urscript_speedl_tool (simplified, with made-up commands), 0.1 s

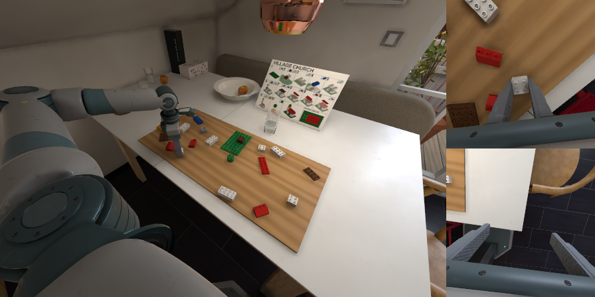R 471 243 11, 0 100 0, 78 0 -62, 128. L -203 539 557, 0 100 0, 26 0 -97, 31. Base. Head 38 43. Camera 574, 0 69 73, 100 0 0

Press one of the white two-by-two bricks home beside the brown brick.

right: speedl(in_tool([0.000, 0.000, 0.000, 0.00, 0.00, 0.00]), a=5)
right: rq_move(0)
left: speedl(in_tool([0.093, -0.013, -0.122, 0.00, 0.00, 0.30]), a=5)
left: rq_move(255)
set_base([0.000, 0.000, 0.00])
set_head([0.00, 0.00])
